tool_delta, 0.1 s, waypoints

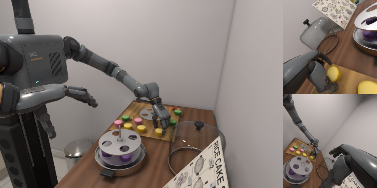R -183 212 391, 35 86 37, 60 -50 62, 96, tips 17 -13 122, 29 106 123, 6 107 125, -18 107 121. L 108 495 783, 1 100 0, -59 1 81, 39, tips 17 -9 123, 27 -84 125, 6 -44 75, -13 -41 66. Base. Camera 544, 0 35 94, 100 -1 0

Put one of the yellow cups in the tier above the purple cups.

R500501501501500501500 L500500508500500501501t500500500i500500500m500500500r500500499 B500500500
